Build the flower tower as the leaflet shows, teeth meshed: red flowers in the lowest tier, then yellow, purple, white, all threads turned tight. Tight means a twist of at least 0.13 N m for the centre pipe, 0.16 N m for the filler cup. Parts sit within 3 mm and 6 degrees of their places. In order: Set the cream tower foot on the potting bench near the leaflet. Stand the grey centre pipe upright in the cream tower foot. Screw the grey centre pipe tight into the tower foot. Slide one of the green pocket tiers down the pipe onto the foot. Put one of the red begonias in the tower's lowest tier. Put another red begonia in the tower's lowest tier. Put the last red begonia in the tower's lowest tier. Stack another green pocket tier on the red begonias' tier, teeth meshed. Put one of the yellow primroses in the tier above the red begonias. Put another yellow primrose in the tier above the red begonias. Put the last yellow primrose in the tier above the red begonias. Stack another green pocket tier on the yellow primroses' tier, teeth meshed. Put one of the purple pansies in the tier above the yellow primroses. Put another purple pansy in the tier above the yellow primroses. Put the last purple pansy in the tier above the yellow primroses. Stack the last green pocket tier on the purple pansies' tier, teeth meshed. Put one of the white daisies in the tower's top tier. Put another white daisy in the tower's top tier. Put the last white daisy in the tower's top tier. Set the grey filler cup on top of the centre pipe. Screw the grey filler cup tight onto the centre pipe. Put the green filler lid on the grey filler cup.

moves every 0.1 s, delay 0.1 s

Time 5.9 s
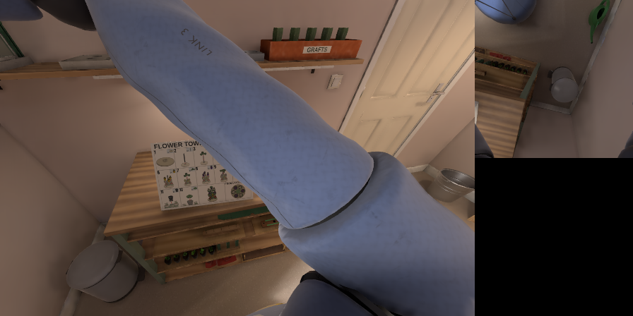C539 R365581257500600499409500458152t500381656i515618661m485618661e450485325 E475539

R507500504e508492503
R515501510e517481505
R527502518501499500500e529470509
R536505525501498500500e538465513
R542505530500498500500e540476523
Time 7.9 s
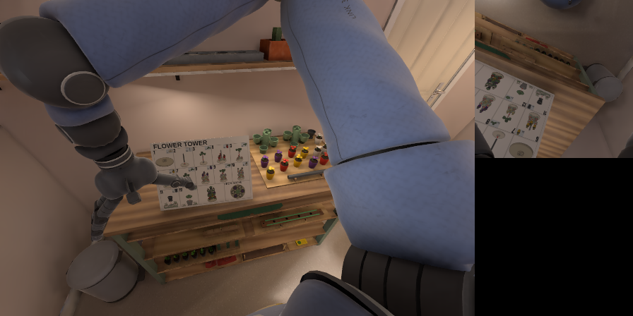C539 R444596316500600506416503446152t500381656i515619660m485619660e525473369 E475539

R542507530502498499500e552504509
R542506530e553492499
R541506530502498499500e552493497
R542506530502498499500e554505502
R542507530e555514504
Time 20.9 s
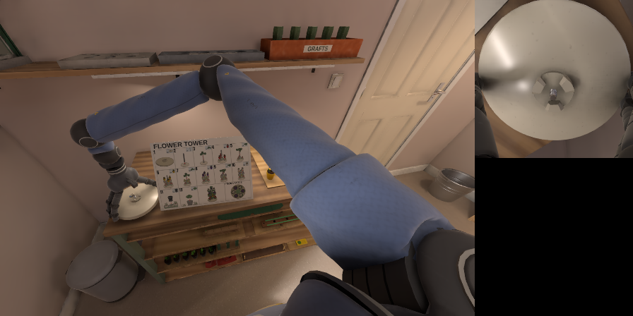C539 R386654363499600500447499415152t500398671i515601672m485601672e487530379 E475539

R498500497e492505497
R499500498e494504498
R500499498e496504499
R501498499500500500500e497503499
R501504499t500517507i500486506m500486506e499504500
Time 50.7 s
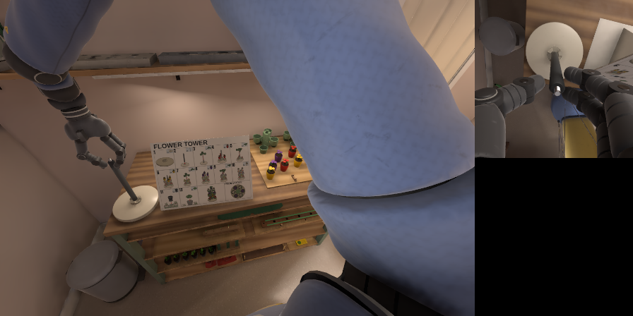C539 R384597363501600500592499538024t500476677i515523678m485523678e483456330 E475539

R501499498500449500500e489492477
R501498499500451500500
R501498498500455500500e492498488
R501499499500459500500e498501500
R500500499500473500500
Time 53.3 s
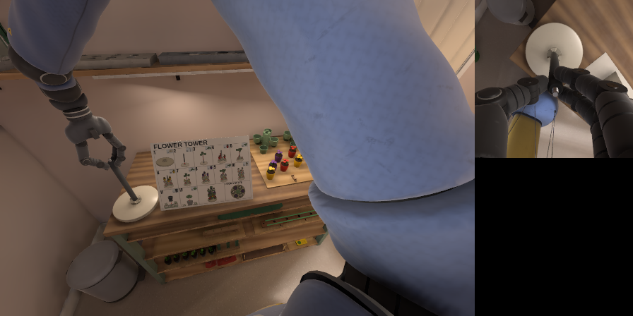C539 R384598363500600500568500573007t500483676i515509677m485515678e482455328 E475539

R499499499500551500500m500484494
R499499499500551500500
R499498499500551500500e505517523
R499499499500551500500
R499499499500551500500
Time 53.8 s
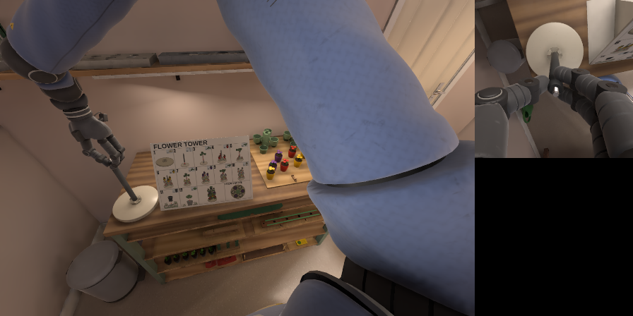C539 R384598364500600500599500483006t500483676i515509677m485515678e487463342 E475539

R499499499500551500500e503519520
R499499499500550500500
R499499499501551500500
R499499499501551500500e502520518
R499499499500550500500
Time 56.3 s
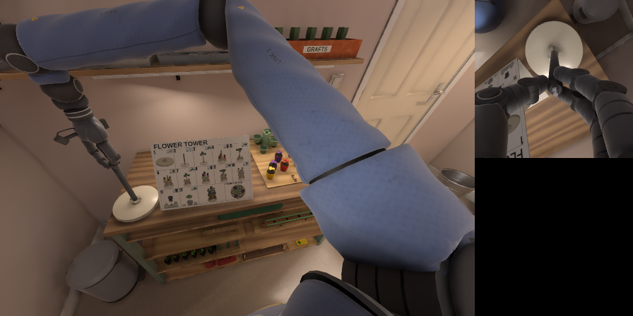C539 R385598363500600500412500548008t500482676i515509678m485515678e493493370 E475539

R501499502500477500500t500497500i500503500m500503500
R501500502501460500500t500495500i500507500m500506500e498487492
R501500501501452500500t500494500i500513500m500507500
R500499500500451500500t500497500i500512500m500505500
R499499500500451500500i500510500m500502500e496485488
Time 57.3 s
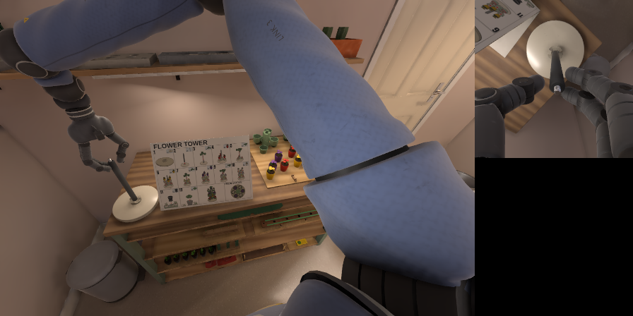C539 R385598364500600500446499416025t500476676i515524678m485523678e492478359 E475539

R499499499501451500500
R499498499501450500500
R498498498500449500500e492485482
R498499498500449500500
R499499498501450500500
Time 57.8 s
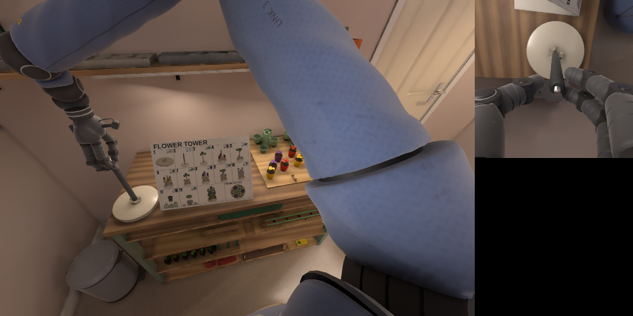C539 R385598364500600499529499404024t500476676i515523678m485523678e490470352 E475539

R499499498501450500500e491485480
R499498498500450500500
R499498497500450500500
R499499498500449500500
R499498498500449500500e490488477
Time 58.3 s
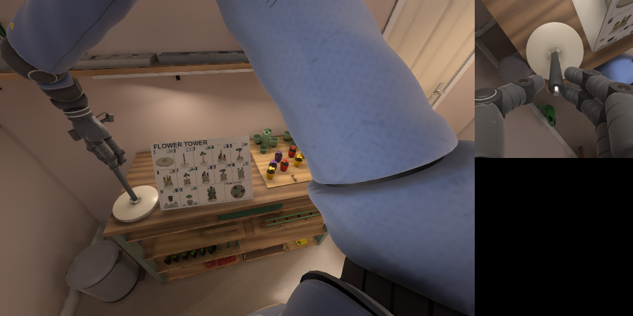C539 R384598364500600500595500470024t500476676i515523678m485523678e486461340 E475539

R499499497500450500500
R500498497500450500500
R501499498500450500500
R501499499500450500500
R500498498500451500500e488493477
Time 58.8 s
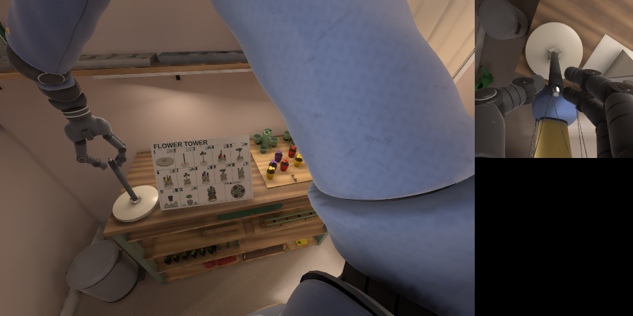C539 R385598363501600500571499571024t500476676i515523678m485523678e480453324 E475539

R500498498500455500500e490495483
R501498498500459500500e498500498
R501500499500472500500
R501500500500490500500e501504506
hold
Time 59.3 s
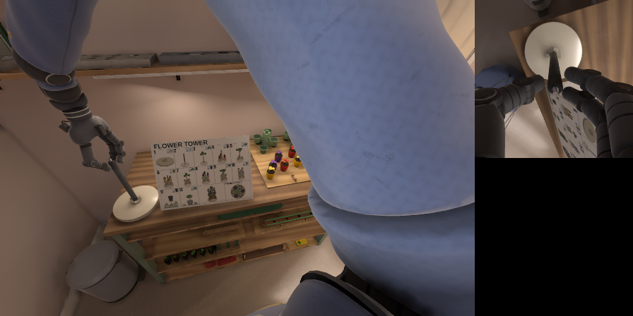C539 R385598363500600500510500600024t500476676i515523678m485523678e478452320 E475539

R500499498500500500500i500499501m500498500
Rt500504501i500496501m500495500
Ri500495500m500495500
Rt500504500i500494499m500494499
Rt500506500i500494500m500494500
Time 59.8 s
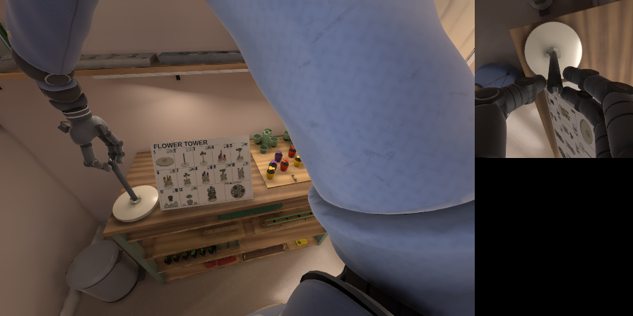C539 R385598363500600500508500600018t500479677i515520679m485519678e479452321 E475539

Rt500506500i500495500m500495500
Rt500500499i500495500m500501500
Rt500499499i500494499m500501499
R500499500i500498499
Rt500509498i500497499m500494499
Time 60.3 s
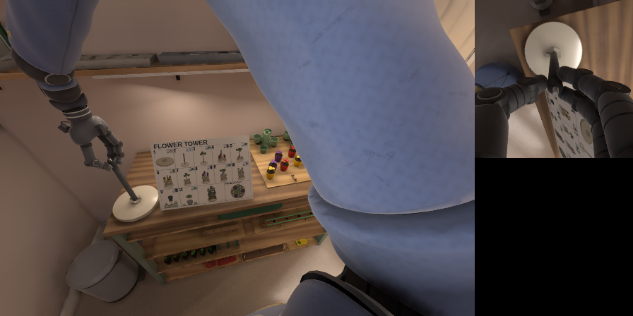C539 R385598363500600500508500600012t500480677i515513678m485516678e479452321 E475539

Rt500516495i500492497m500489497
Rt500514495
R500498499500501500500t500515494i500491496m500489496
R500498500500516500500t500516493i500491496m500488495
R499499500500537501500
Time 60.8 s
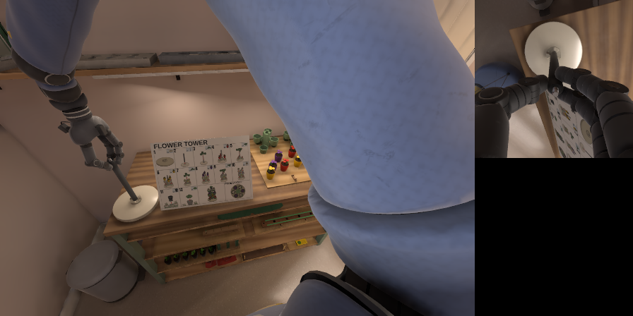C539 R385598363500600500508500600008t500483677i515511678m485514678e479452321 E475539

R499499500500548501500t500518492i500490495m500487494
R500498500500550500500t500520491i500488495m500485494
R499498500500551500500e506513523
R499498500500551500500i500489495
R500498500500551500500
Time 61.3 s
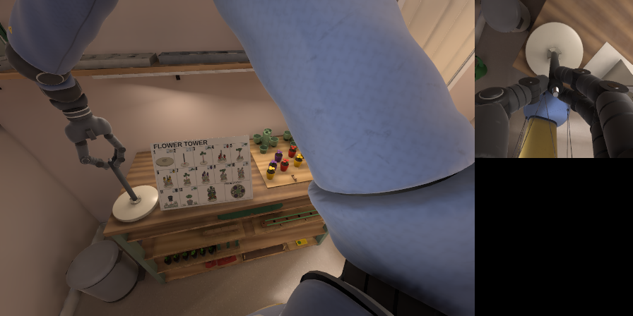C539 R384598363500600500581500559006t500483677i515510677m485514678e484457333 E475539

R500499500500551500500
R500499500501550500500e503516521
R500498500501551500500
R499499499500551500500
R500499500500551500500e503520520
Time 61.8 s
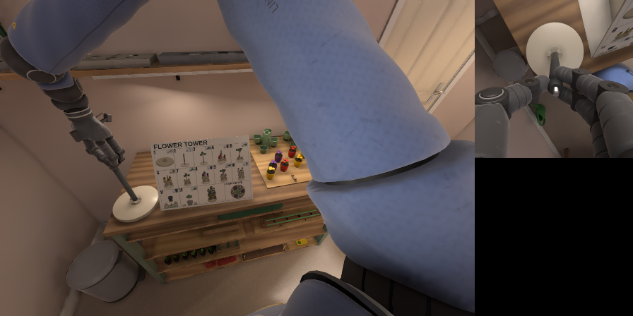C539 R385598364500600500590500455006t500483677i515510677m485514678e489468349 E475539

R500498500500551500500
R500499499500551500500
R500499499500550500500e502519517
R500499499500551500500m500483493
R500499499501550500500
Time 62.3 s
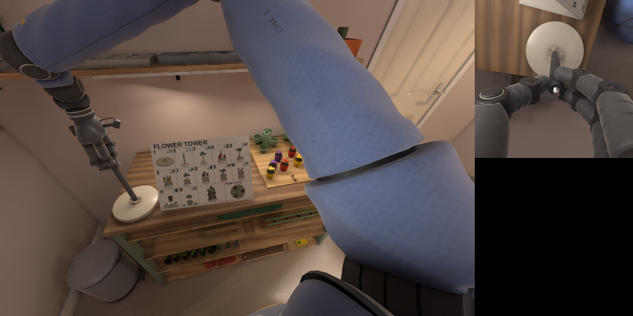C539 R385598364500600499512499401006t500484676i515511677m485515678e492478359 E475539

R500499499501549500500e500518513
R500499499500548500500
R499499499500548500500
R499499499500549500500e498517509
R499499499500548500500
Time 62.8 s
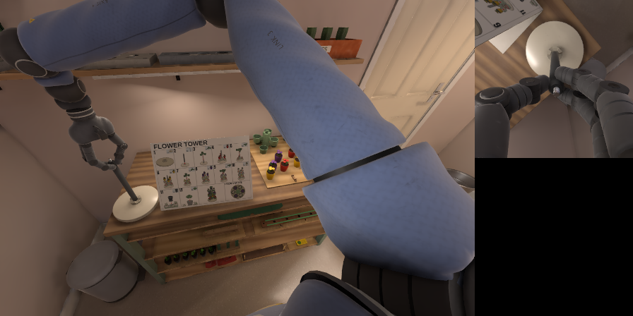C539 R385598364499600499426499432006t500484676i515511677m485515678e494487366 E475539

R499499499500548500500
R500499499500549499500e497516508
R499500499501548499500
R499500498501548500500
R499500498500542500500e499514506
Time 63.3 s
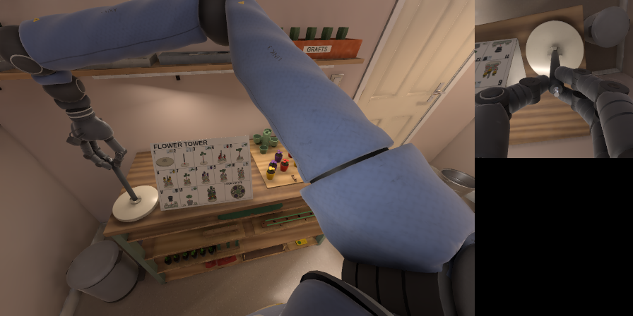C539 R386598364500600500401500511006t500484676i515510677m485515678e494494370 E475539

R500500499500524500500
hold
R500499500
hold
Rt500512495i500493498m500489496
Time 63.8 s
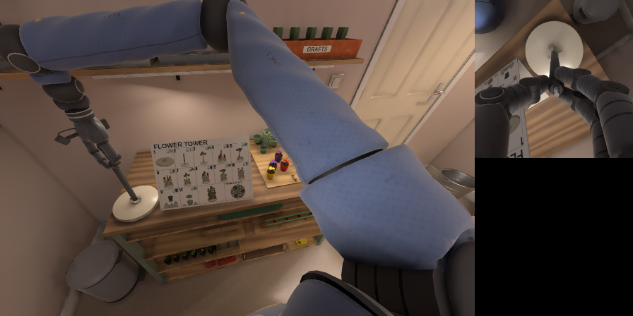C539 R386598363500600500413500549006t500484676i515510677m485515678e494497372 E475539

R500499500500498500500t500503499i500498499m500497499e496495496
Rt500499500i500501500m500501500e497491494
R500500500501497500500t500498500i500503500m500503500e497491494
R500500500501491500500t500497500i500504500m500504500e497491494
R500499501500473500500t500495499i500508500m500506500
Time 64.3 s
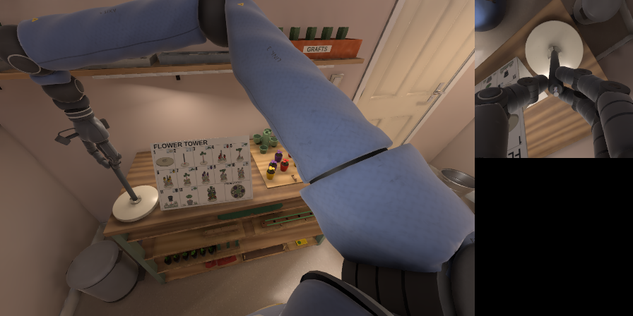C539 R385598363500600500410500543012t500480677i515513677m485517678e493493369 E475539

R500499501500458500500t500494499i500510500m500505500e498486491
R500499500500452500500t500497500i500509501
R500498499500450500500i500507501
R499499499501452500500i500502500e496486489
R498499499501452500500i500499500
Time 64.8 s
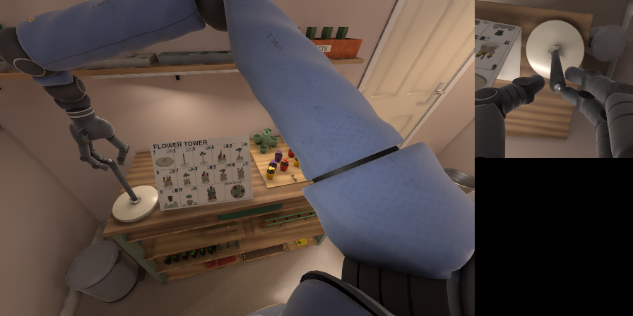C539 R386598364500600500406500466025t500476677i515525678m485522678e493486366 E475539

R498499499500454500500i500498500
R499499499500458500500
R499499499500458500500
R499498499500453500500
R499499499501451500500
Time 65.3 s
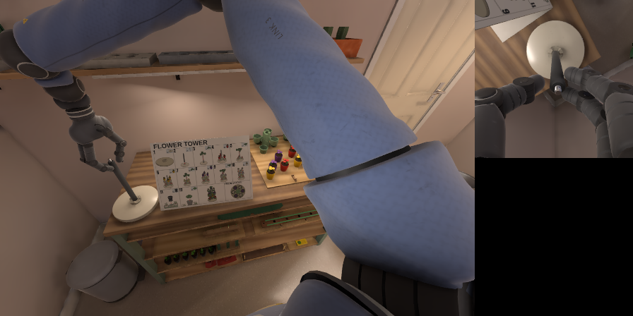C539 R385598364500600499475499403024t500476677i515523678m485522678e492477358 E475539

R498499498501450500500
R498498498500449500500e492484482
R498498499500450500500
R499498498500450500500
R499499497500449500500
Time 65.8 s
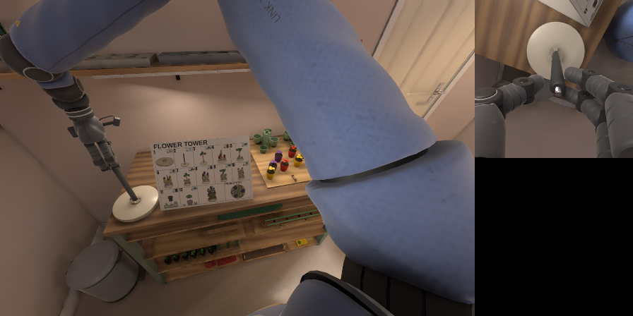C539 R385598364500600500559500419024t500476677i515523678m485522678e490469350 E475539

R499499498501450500500e491485479
R499499498500450500500
R499498497500450500500
R500498498500450500500e492488479
R500498498500450500500
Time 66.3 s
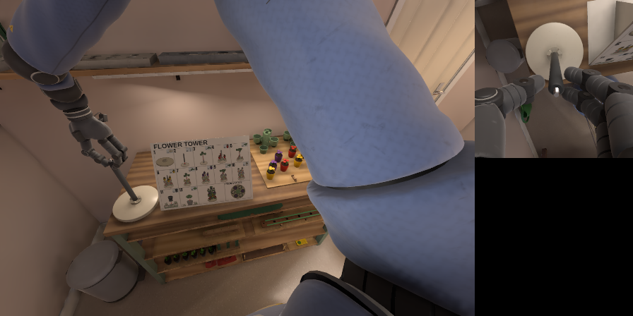C539 R384598364501600500600499504024t500476677i515523678m485522678e485460339 E475539

R500499498500450501500
R500499497500450500500e490491478
R501498498500450500500
R500499498500451500500
R500499499500456500500
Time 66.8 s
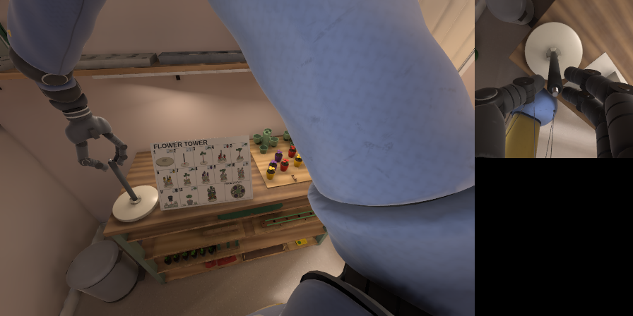C539 R385598363500600500545500590024t500476677i515523678m485522678e479453323 E475539

R501499499500461500500
R501499499500476500500
R500499499500492500500
hold
Rt500504500i500497500m500497500
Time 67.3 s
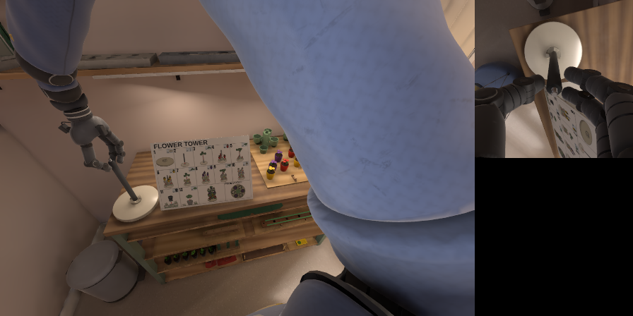C539 R385598363501600500507500600024t500476677i515523678m485522678e477451317 E475539

Rt500505500i500495500m500495500
Rt500505500
Rt500500499i500495500m500495500
Rt500499500i500495500m500495500
Ri500495500m500495500
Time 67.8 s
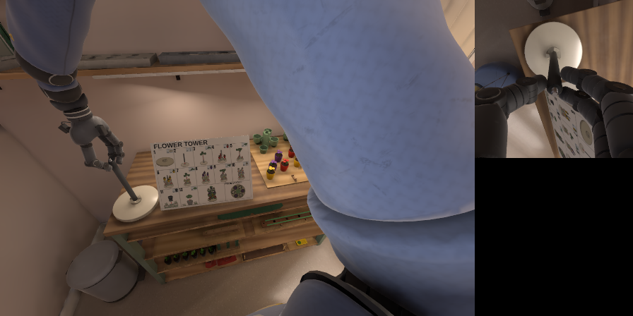C539 R385598363500600500508500600015t500479677i515517678m485517678e477451318 E475539

Ri500495500m500495500
Ri500495500m500500499
Ri500495500m500501499
Ri500495500
Rt500505498i500498499m500496499
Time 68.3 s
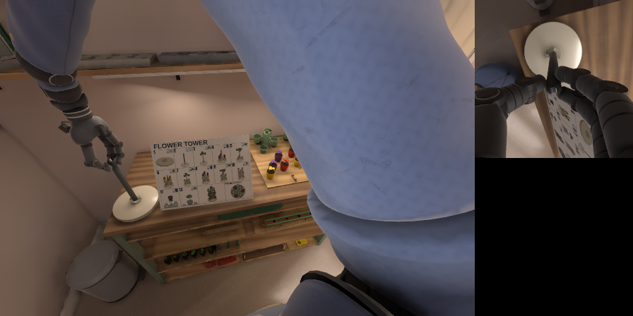C539 R385598363500600500508500600012t500478677i515510678m485515678e477451318 E475539

Rt500511496i500495497m500491497
R500499499500503500500t500515494i500492495m500488496
R500498499500520500500i500492496
R500498499500540501500
R500498499500549501500t500513495i500493497m500488496
R500498500500551500500t500515494i500492497m500486495
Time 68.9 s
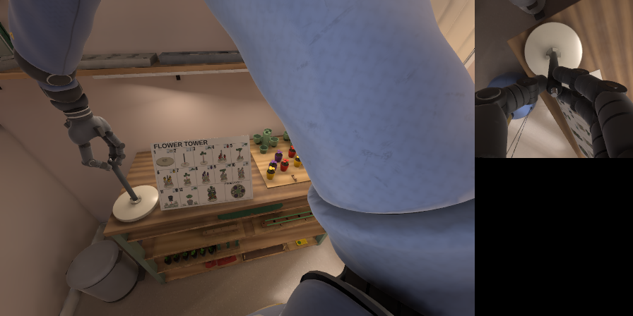C539 R385598364500600500538500592007t500481676i515508677m485514678e480453323 E475539

R499498499500551500500t500517493i500490496m500485494
R499498499500551500500m500484494
R499498499500550500500t500518492m500483493
R499499499500551500500i500490496
R499499500500550500500e505516522
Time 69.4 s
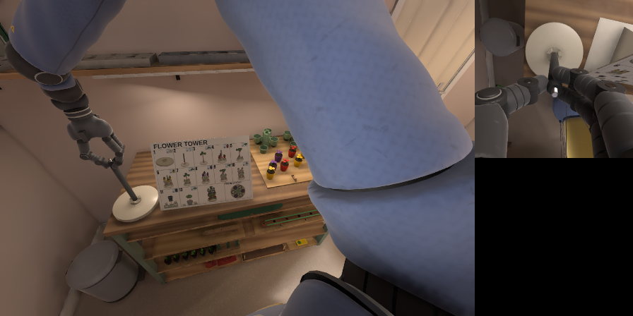C539 R385598364500600499598500518006t500482676i515507677m485514678e486459337 E475539

R499498500500551500500
R498499500501551500500
R498499500501550500500
R499499500500550500500e503519520
R499499500500551501500
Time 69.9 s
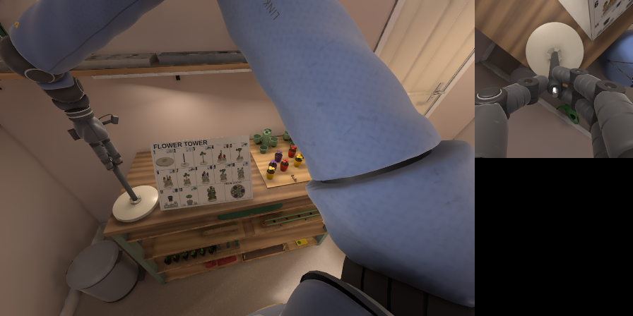C539 R385598364500600499562499422006t500482676i515507677m485514678e490470352 E475539

R499499500501550500500
R500499500501551500500e500519515
R499499499501551500500
R499499499500551500500
R500499500500550500500e500519513
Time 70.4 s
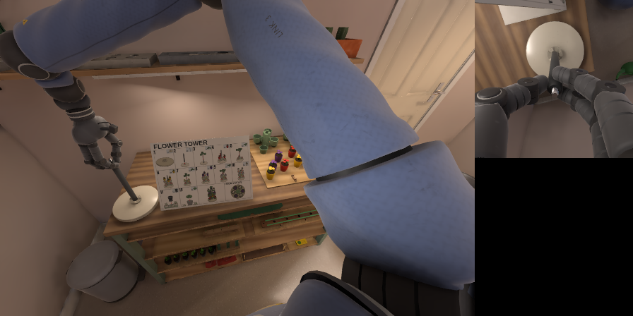C539 R385598364500600500478500402006t500482676i515507677m485514678e492479360 E475539

R500500500501549500500
R500500499501548500500m500481493
R500500499500548500500e497516509
R500500500500548499500
R500500499501548499500
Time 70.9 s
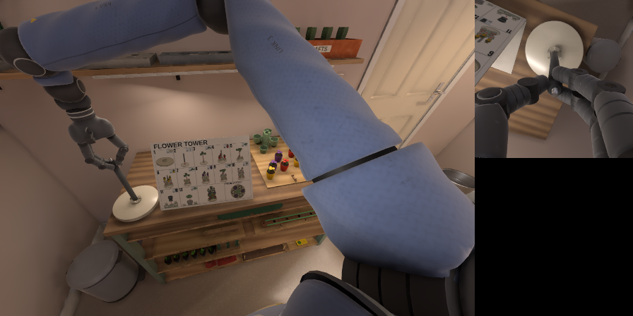C539 R386598364499600499408499461006t500482676i515507677m485514678e494488367 E475539

R500500499501549500500
R500500499500548500500e497516507
R500500499500537500500
R500500499500518499500
hold
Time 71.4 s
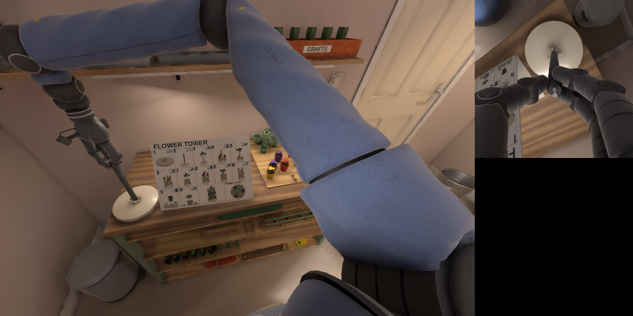C539 R385598363499600500412499548005t500482676i515507677m485514678e493496371 E475539

hold
R501500500
R501500500501499500500t500509496i500495498m500490496
R501500500501498500500t500499500i500499500m500499500e498493496
R501500500500497500500t500499500i500502500m500501500e498489494
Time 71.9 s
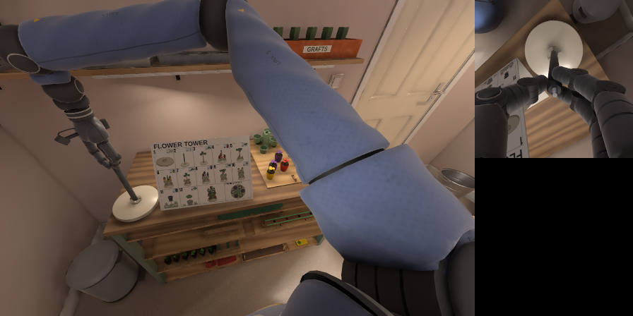C539 R385598363500600500412500548007t500481676i515507677m485514678e493495370 E475539

R501500500500497500500t500498500i500503500m500503500e498491494
R501500501500486500500t500497500i500504500m500504500e498491494
R501500501500467500500t500494500i500512501m500508500
R501500502501455500500t500496500i500515501m500508499e498486491
R501499501501452500500t500499500i500514500m500504499
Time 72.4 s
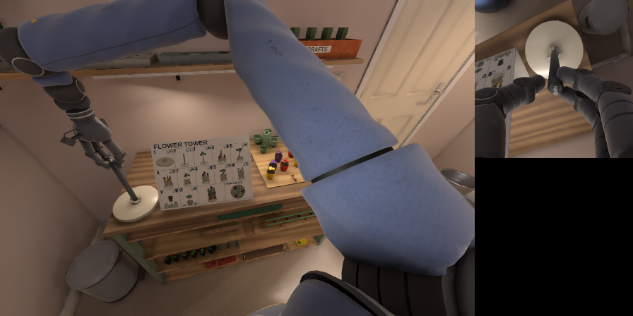C539 R386598364500600500401500517020t500476676i515516678m485520678e494490368 E475539

R500499500500450500500i500510500m500501500e496484488
R499499499500451499500i500503500
R498499499501452500500i500498500
R498499499500456500500i500496500e497493494
R499499499500459500500
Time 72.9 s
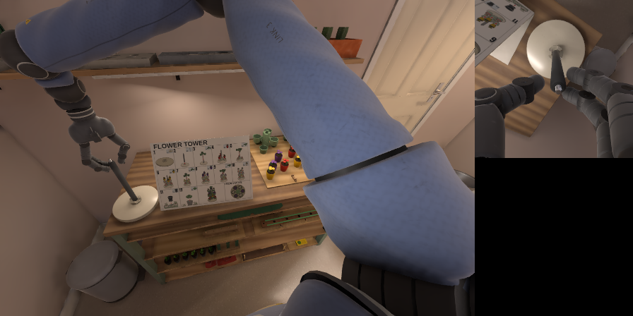C539 R386599365500600500434500425025t500476676i515525677m485523678e493480361 E475539

R499499499500457500500
R499498499500453500500
R498498499501450500500e494484483
R498498498501450500500
R498499498500449500500
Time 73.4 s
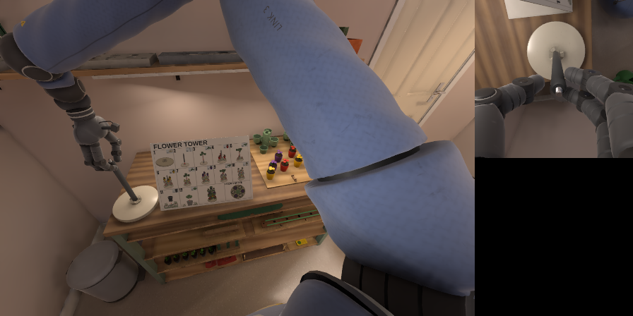C539 R385598365500600500519500402025t500476676i515523677m485523678e490471353 E475539

R498499498500450500500e492485482
R499499499500449500500
R499498497500449500500
R499498497500450500500e492487479
R499499498500450500500
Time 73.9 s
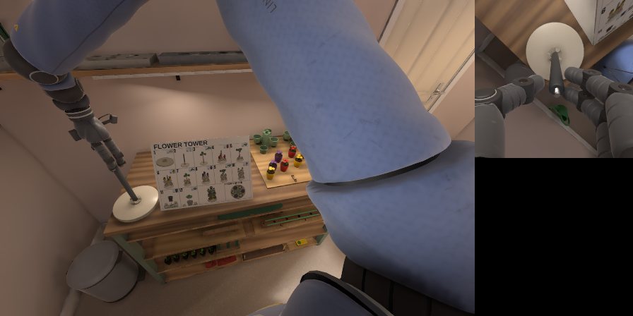C539 R385599364500600499588499453025t500476676i515523677m485523678e487464344 E475539

R499499498500450500500
R499498498500450501500e490488478
R500498498500449501500
R501499497500450500500
R501499498501450500500
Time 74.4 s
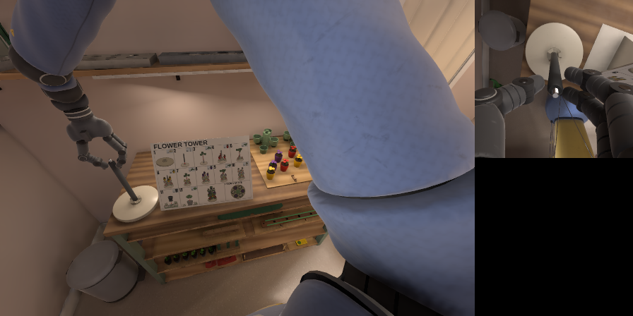C539 R385598364500600500588500547025t500476676i515523677m485523678e482456330 E475539

R500499498500450500500
R500498498500453500500
R501498499500457500500e496500494
R501499499500465500500e500503504
R501500499500481500500
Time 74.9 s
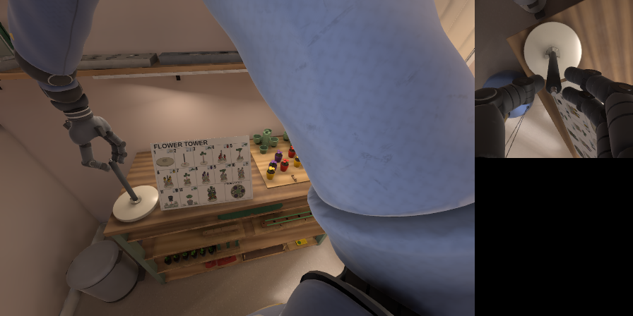C539 R385598364500600500519500598025t500476676i515523677m485523678e478452320 E475539

R500499498500494500500
hold
Rt500504500i500496500m500495500
R500499499
Rt500504500m500495500
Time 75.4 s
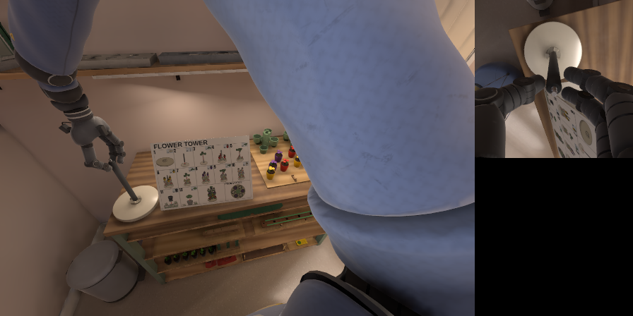C539 R385598363500600500508500600021t500478676i515521678m485521678e478452320 E475539

Rt500499500i500496501m500495500
Rt500499500m500495500
Ri500496500m500495500
Ri500494500m500495500
Ri500494500m500494500
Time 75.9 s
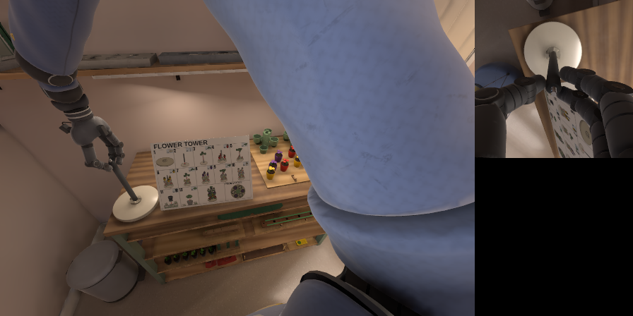C539 R385598364500600500508500600014t500478677i515515678m485513679e478452320 E475539

Ri500495500m500500499
Ri500494500
Rt500505499i500496499m500494498
Rt500511496i500493496m500488496
R500499499500507500500t500514495i500491495m500486496
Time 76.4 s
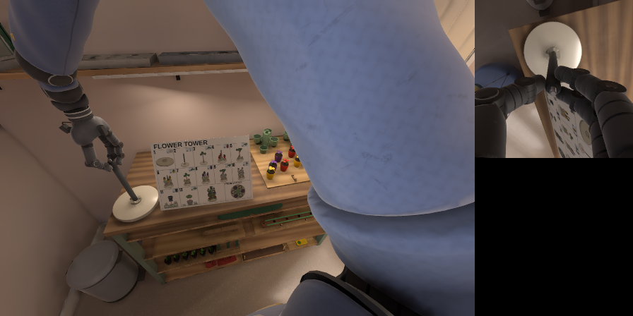C539 R385598364500600500508500600009t500479676i515509678m485511678e478452320 E475539

R500499499500526500500
R499499499500543500500
R499499499500551501500t500514494i500491496m500486494
R499499500500552501500t500516494i500490496m500485494
R499499500500551500500t500518493i500489495m500483493
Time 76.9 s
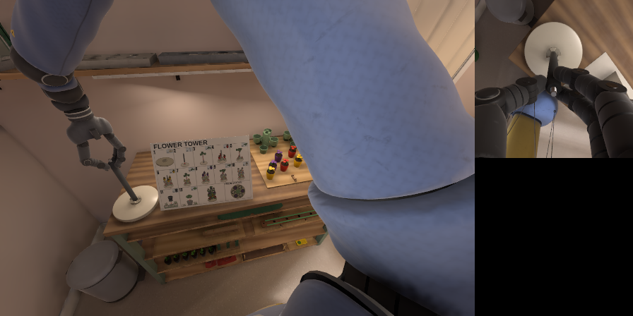C539 R385598364500600500575500566007t500480676i515508677m485511678e483456332 E475539

R498499500500551500500t500518492i500489495
R498499500500551500500e505515522
R498499501500551500500
R498499501501551500500
R498499501501551500500
